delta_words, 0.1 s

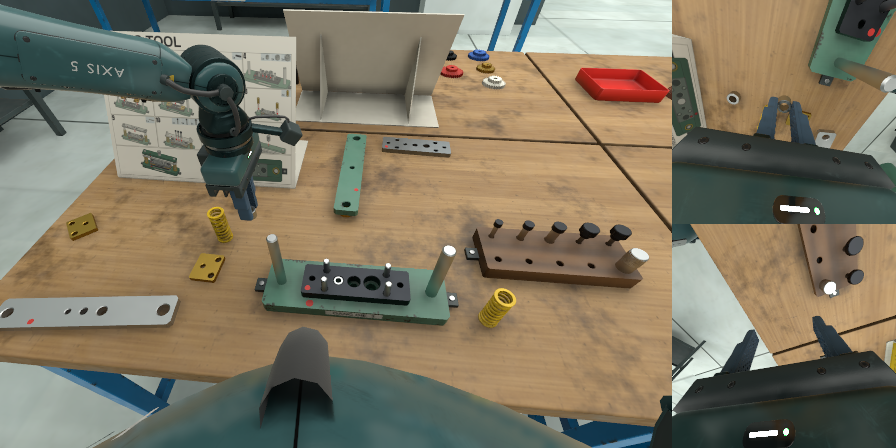R 477 284 205, 1 100 0, 24 0 97, 76. L -145 367 368, 0 100 0, -9 0 -100, 18. Base. Head -5 48. Camera 1326, 0 74 67, 100 0 0

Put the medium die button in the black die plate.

R right 0 L right 48 up 4 near 27 tipaway 0 close 18 B500500500
